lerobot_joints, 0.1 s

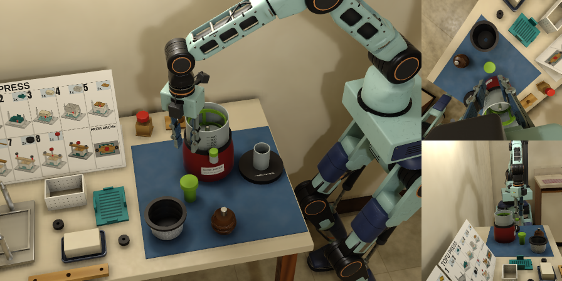R joints -4 39 -9 81 7 61 -57, 600 -24 222, 0 1 -100, 76 -65 -1, 35. Torso joints 367. Camera 837 1043 1320, -19 -68 -71, -96 29 -2
{"j1.pos": -3.6, "j2.pos": 38.6, "j3.pos": -9.5, "j4.pos": 81.0, "j5.pos": 7.1, "j6.pos": 61.3, "j7.pos": -57.0, "grip.pos": 25, "t1.pos": 367.2}

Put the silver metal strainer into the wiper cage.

{"j1.pos": -6.7, "j2.pos": 46.3, "j3.pos": -8.5, "j4.pos": 72.4, "j5.pos": 7.5, "j6.pos": 61.6, "j7.pos": -52.5, "grip.pos": 25, "t1.pos": 367.2}
